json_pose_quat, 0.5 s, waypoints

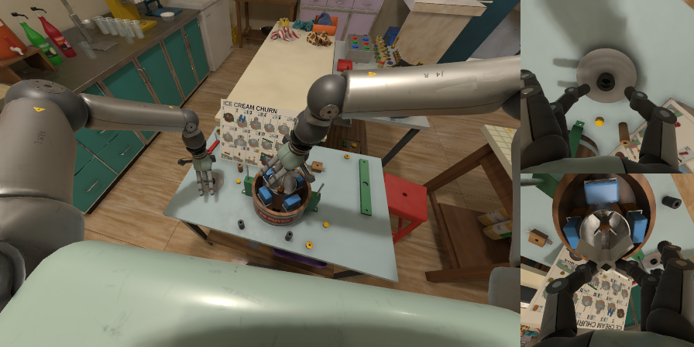R 479 -23 247, 16 15 -98, -61 79 2, 23, tips 0 -23 144, 23 78 145, 0 18 146, -23 80 145. L 530 312 59, -4 -1 -100, 97 25 -4, 51, tips 0 36 145, 23 -101 131, 0 -34 146, -23 -102 129. Base. Camera 126 11 736, 55 8 -83, 14 -99 0
{"right": {"position": [0.479, -0.023, 0.247], "rotation": [0.099, -0.319, 0.942, 0.044], "gripper": 0.023, "thumb": [0.000, -0.023, 0.144], "index": [0.023, 0.078, 0.145], "middle": [0.000, 0.018, 0.146], "ring": [-0.023, 0.080, 0.145]}, "left": {"position": [0.530, 0.312, 0.059], "rotation": [0.015, -0.612, -0.791, 0.015], "gripper": 0.051, "thumb": [0.000, 0.036, 0.145], "index": [0.023, -0.101, 0.131], "middle": [0.000, -0.034, 0.146], "ring": [-0.023, -0.102, 0.129]}, "base": [0.000, 0.000, 0.000]}

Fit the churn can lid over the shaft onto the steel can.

{"right": {"position": [0.480, -0.023, 0.213], "rotation": [0.096, -0.318, 0.942, 0.045], "gripper": 0.007, "thumb": [0.000, -0.012, 0.141], "index": [0.023, 0.079, 0.145], "middle": [0.000, 0.003, 0.140]}, "left": {"gripper": 0.052, "thumb": [0.000, 0.035, 0.145], "index": [0.023, -0.104, 0.128]}}
